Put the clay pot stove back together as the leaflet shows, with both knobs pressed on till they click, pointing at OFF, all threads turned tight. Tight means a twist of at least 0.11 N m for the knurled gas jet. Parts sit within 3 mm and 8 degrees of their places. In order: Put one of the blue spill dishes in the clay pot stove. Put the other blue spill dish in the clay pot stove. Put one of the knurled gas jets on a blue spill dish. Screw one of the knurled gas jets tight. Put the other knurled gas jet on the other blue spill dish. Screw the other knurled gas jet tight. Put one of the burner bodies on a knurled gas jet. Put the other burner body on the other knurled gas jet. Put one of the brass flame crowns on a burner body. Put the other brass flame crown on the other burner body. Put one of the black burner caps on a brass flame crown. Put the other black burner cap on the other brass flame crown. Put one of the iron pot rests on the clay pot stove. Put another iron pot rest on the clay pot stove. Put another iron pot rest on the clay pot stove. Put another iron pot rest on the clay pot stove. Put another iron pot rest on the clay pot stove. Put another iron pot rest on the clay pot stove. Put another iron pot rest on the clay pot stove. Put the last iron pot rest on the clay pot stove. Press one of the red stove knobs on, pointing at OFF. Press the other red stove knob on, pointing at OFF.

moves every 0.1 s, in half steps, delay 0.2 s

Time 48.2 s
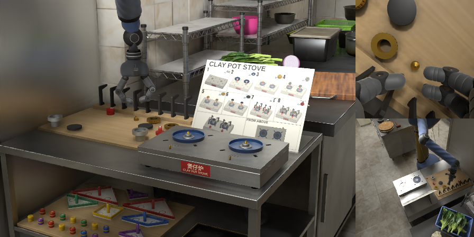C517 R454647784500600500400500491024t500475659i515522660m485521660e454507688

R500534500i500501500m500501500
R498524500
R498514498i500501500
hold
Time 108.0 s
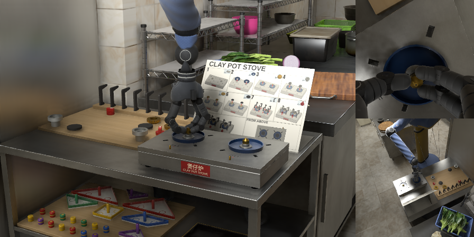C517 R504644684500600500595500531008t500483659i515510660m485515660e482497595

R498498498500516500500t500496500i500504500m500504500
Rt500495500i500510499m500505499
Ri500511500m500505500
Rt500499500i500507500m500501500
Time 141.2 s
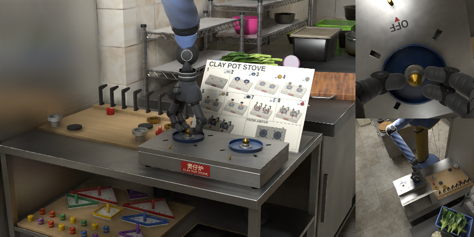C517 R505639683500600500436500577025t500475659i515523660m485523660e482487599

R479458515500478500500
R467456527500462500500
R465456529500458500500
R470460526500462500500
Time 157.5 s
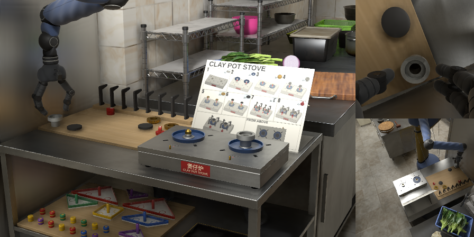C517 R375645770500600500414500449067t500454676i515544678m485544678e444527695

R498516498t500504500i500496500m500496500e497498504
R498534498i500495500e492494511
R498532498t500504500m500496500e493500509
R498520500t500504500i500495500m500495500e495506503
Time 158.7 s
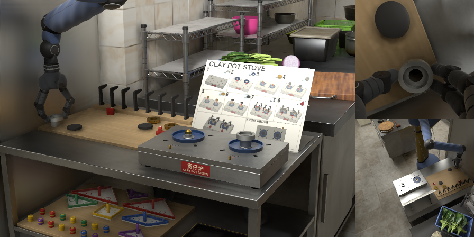C517 R375653770500600500414500449052t500462676i515536679m485537678e443527697

hold
Rt500520495i500483496m500484497
hold
Rm500484496
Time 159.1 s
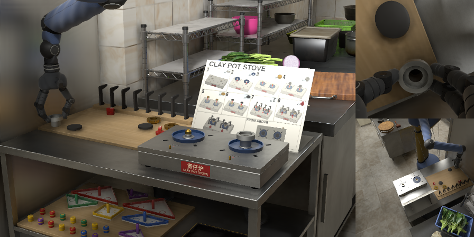C517 R375653770500600500414500449048t500464676i515534678m485535678e443527697

hold
R498494498
R505476493
R519456485500502500500
R548450465502508500500
R576454443500512500500
R596462430500516500500
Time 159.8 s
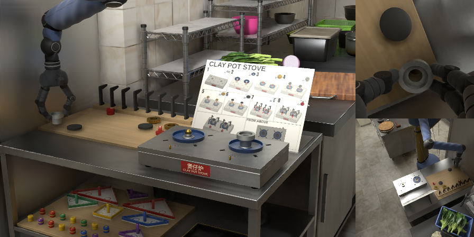C517 R378647768500600500413500450048t500464676i515534678m485535678e449523691

R602472429500520500500e567472407
R603480427498524500500e561472406
R603480427498524500500e556476404
R603480427498526500500e552474401
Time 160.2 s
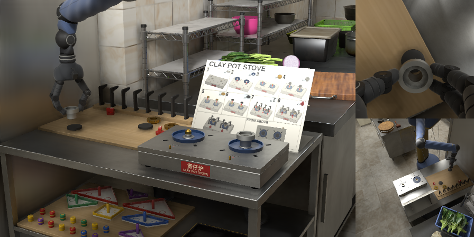C517 R400640754500600501407500462048t500464676i515534678m485535678e464517671

R603480427500528500500e546474400
R605480427500528500500e543470397
R605482425498530500500
R605480427498530500500
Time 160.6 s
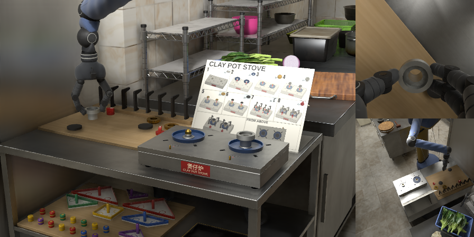C517 R423637738500600501402500482048t500464676i515534678m485535678e474511649

R602482429500530500500
R602480429500530500500
R603480427498530500500
R605480427498530498500
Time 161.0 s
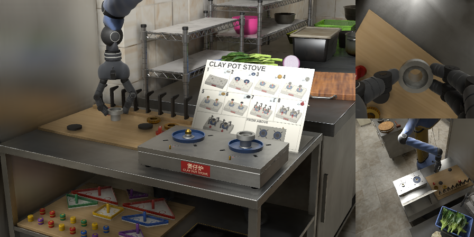C517 R449633721500600500400500507048t500464676i515534678m485535678e480504627

R605480427500530498500
R603480427500528500500
R603480427500526500500
R600482429500522498500
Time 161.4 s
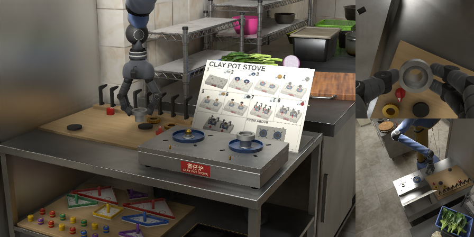C517 R472630705500600500404500529048t500464676i515534678m485535678e482498608

R598484430500520498500
R589486437500518498500
R580490444500514498500e498490463
R564498455500510498500e500502476
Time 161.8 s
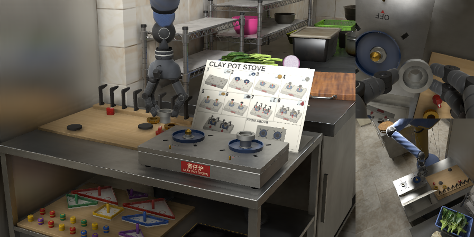C517 R491627692500600500409500542048t500464676i515534678m485535678e482492594

R548506465500508500500e500504486
R525512480e499502504
R510518487
hold
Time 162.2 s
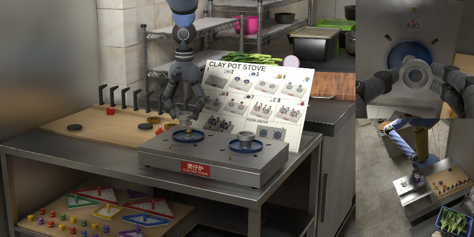C517 R505629684500600500413500549048t500464676i515534678m485535678e482491590

hold
R496496499
hold
hold
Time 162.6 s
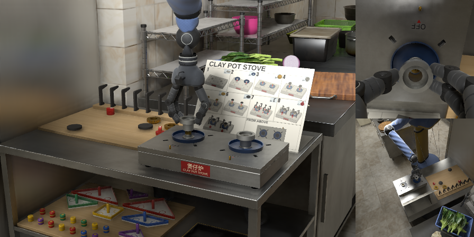C517 R505630683500600500413500549048t500464676i515534678m485535678e482491590

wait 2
R498496498
R498500498
R498504498
R498504500
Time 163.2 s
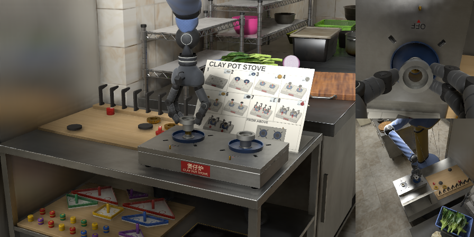C517 R505631683500600500413500549048t500464676i515534678m485535678e482491591

R498504500
R498506498
R496506497
R496506497
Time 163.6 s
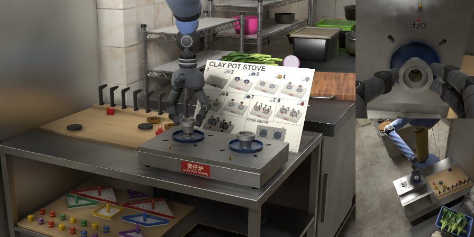C517 R505633683500600500413500549048t500464676i515534678m485535678e482492592

R498506498
R498506498
R498506498
R496506497
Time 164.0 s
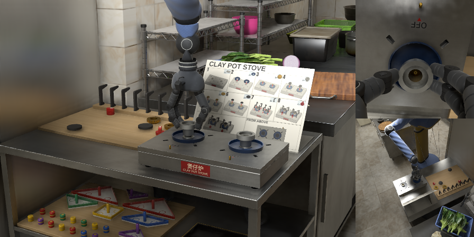C517 R505636683500600500413500549048t500464676i515534678m485535678e482492593

R496504497
R498496498
hold
hold
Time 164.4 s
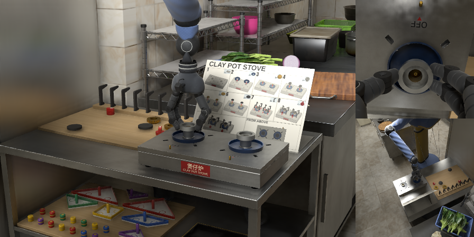C517 R505636683500600500413500549048t500464676i515534678m485535678e482492593

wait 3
Rt500516495i500488497m500488497
Rt500506499i500495499m500495499
R496498499t500499500i500501500m500501500
Rt500498500i500502500m500502500
Rt500497500i500503500m500503500
Rt500497500i500504500m500504500
Rt500493500i500508500m500507500
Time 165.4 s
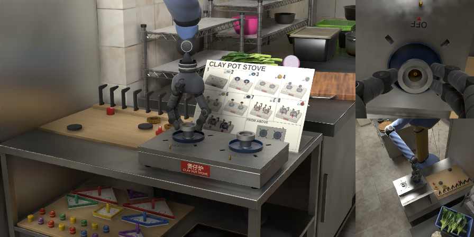C517 R505636683500600500413500549053t500461677i515536678m485537678e482492593

R498496498t500495500
Rm500504500
Ri500502500
hold
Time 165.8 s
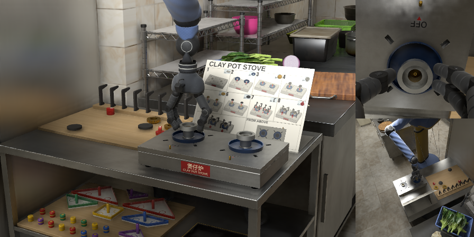C517 R505636683500600500413500549064t500456677i515542678m485543678e482492593

hold
R498476498
R496456501
R493452517500502500500
R487462543
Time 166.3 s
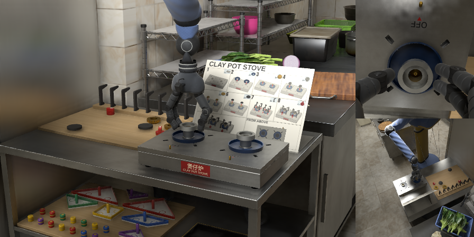C517 R505632683500600500413500549065t500455676i515543678m485543678e482491591

R482486576500502500500
R478508602500504500500
R474524613498508500500
R472530613498508500500
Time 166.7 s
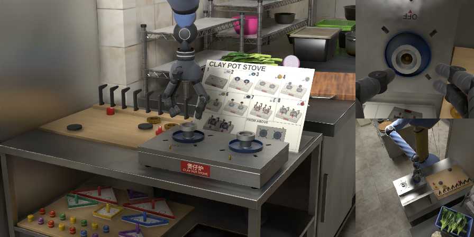C517 R502628695500600500414500550065t500455676i515543678m485543678e482495602

R472534613500508498500
R472532611502508498500e484540613
R473532609502506498500
R475530605500506498500
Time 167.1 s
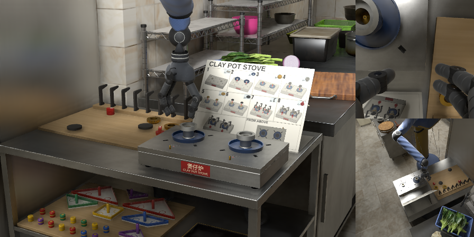C517 R497637723499600499417500556065t500455676i515543678m485543678e480504626

R477534594500506498500
R479532580502504498500
R484528562502502498500
R487524545502502498500
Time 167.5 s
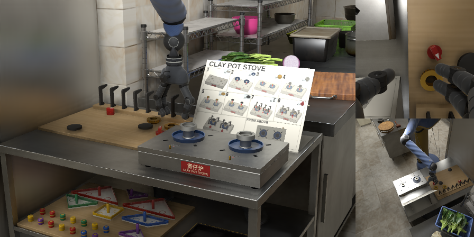C517 R492645745499600499420500559066t500455676i515543678m485543678e475512647

R490522527
R494518511
R498508502
hold
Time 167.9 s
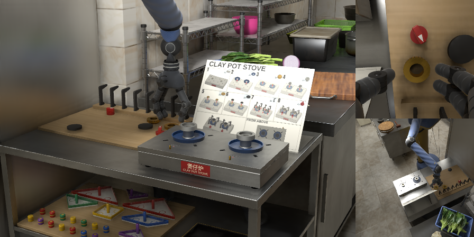C517 R490650752500600500420500560066t500455676i515543678m485543678e471516655

hold
R498496498
hold
hold
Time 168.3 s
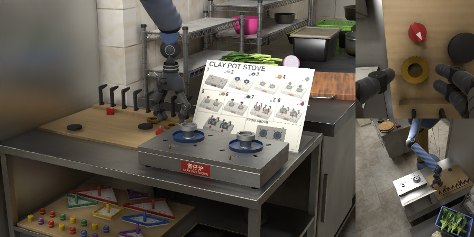C517 R490651752500600500420500560066t500455676i515543678m485543678e471517655

hold
R498496498
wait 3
R497512495t500505500i500495500m500495500e493508521
R497528495
R496528497t500505500i500495500
R499520496t500505500i500495500m500495500
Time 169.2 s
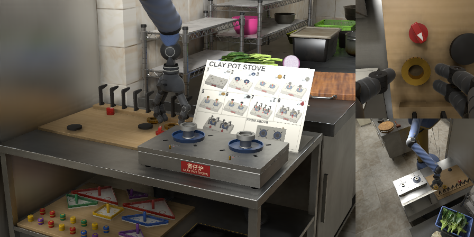C517 R490654752500600500420500560059t500458677i515540678m485540678e470517656

R498508498t500505500i500495500m500495500
Rt500505500i500495500
Rt500505500i500495500m500495500
Rt500501500i500499500m500499500
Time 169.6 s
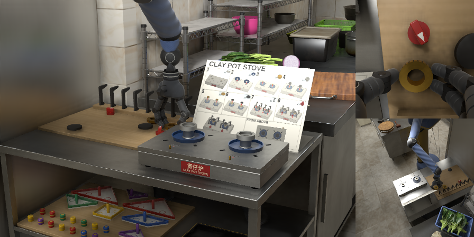C517 R490658752500600500420500560049t500463677i515536678m485535678e470519657

Rt500507498i500494499m500495499
Rt500514496i500489497m500490498
R499492496t500519494i500486496m500486496
R501472494m500487497
R506450487t500518495i500485497m500486497
R520432463
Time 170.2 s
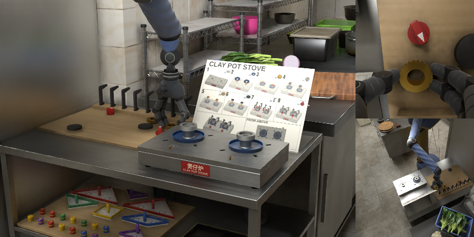C517 R490656751500600500420500560046t500465676i515535678m485534678e471518656

R537426435498498500500
R552436411
R558450400500496502500
R563464395500496502500
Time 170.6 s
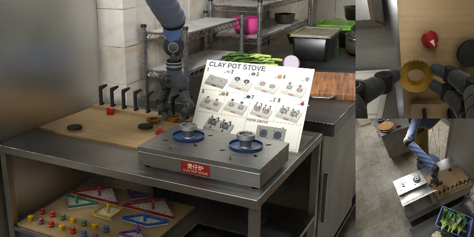C517 R496644742501600500419501559046t500465676i515534678m485534678e476510642

R565470395500496500500
R563474395500496500500
R566474391500496500500
R564472393500494500500
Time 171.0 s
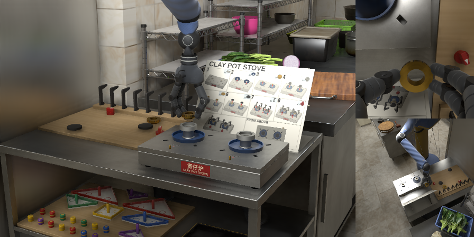C517 R511637719500600500418500557046t500465676i515534678m485534678e481503622

R564472393498494502500
R565472393498496502500
R565472393500496500500
R564474393500496498500
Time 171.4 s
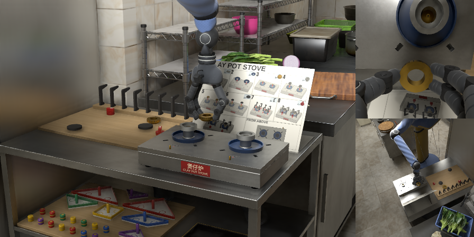C517 R525632696500600500416500554046t500465676i515534678m485534678e482497606

R561474396500496500500
R555478405500496500500
R552482415e498498471
R541488430500498500500e499504482
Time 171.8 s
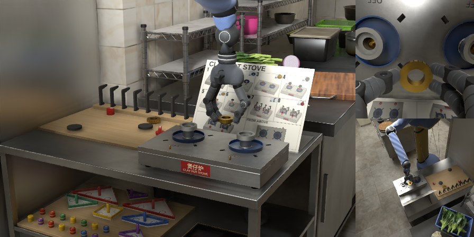C517 R540628674500600500414500551046t500465676i515534678m485534678e482490593

R533494442e502504490
R523502457
R512510474
R504512486
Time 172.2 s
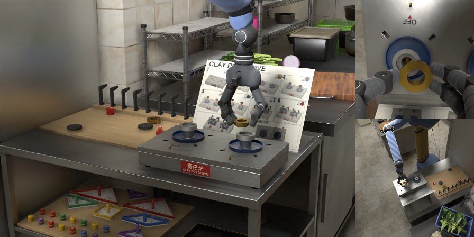C517 R549627660500600500413500550046t500465676i515534678m485534678e481490587

R499510496
R496502499500498498500
hold
R496494497
